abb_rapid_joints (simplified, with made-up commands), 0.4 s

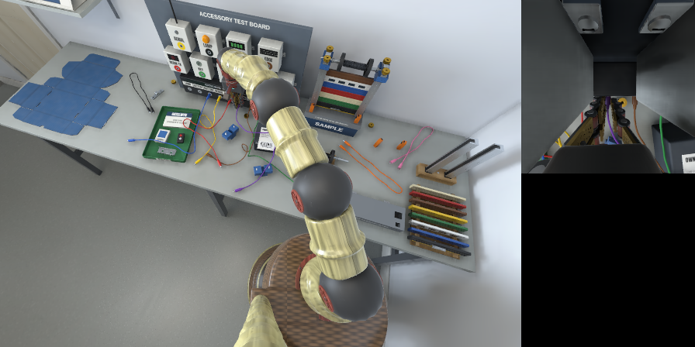R joints -26 56 18 44 -8 54 42, 800 341 78, 17 -4 -99, -22 -98 0, 10. Torso joints 190. Base. Camera 42 199 909, 43 2 -90, 5 -100 0
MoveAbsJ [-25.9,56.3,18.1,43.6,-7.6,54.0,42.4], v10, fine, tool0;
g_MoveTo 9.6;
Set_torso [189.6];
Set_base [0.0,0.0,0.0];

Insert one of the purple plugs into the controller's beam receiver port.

MoveAbsJ [-25.9,56.2,18.2,43.7,-7.7,53.8,42.5], v10, fine, tool0;
g_MoveTo 21.2;
Set_base [-0.1,-0.1,0.0];
